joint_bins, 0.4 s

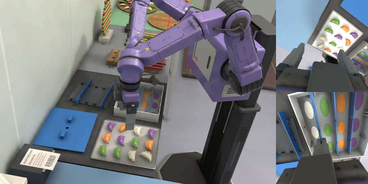R joints 122 26 53 115 91 68 -13, 419 -69 81, 2 4 -100, -93 36 0, 2. L joints 156 6 -4 95 16 -72 17, 519 297 227, 0 0 -100, 0 -100 0, 94. Torso joints 684. Base. Camera 726 1117 926, -23 -79 -57, -97 22 9

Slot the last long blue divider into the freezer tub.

125 128 126 129 125 124 131 0 128 128 128 128 128 128 128 255 128 128 128 128
